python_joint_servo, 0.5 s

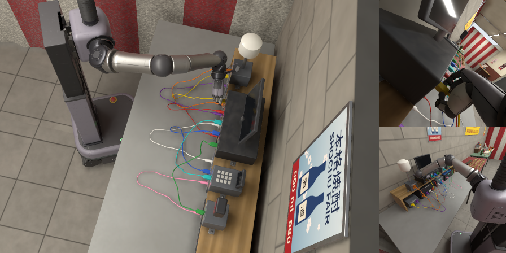R joints 121 35 32 72 88 92 -38, 539 -391 222, 10 -24 -97, -42 -89 18, 2, tips 11 30 88, 15 53 92, 5 38 52, -8 37 47. Torso joints 787. Base. Camera 67 -1161 1816, 17 39 -91, 96 -26 7
arm.servo_j([2.104, 0.611, 0.553, 1.264, 1.542, 1.614, -0.668])
arm.gripper.move(0.002)
arm.move_thumb(0.011, 0.030, 0.088)
arm.move_index(0.015, 0.053, 0.092)
arm.move_middle(0.005, 0.038, 0.052)
arm.move_ring(-0.008, 0.037, 0.047)
torso.move(0.787)
base.move(0.000, 0.000, 0.000)

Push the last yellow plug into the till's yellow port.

arm.servo_j([2.085, 0.589, 0.554, 1.226, 1.540, 1.617, -0.685])
arm.gripper.move(0.000)
arm.move_thumb(0.018, 0.053, 0.072)
arm.move_index(0.022, 0.025, 0.070)
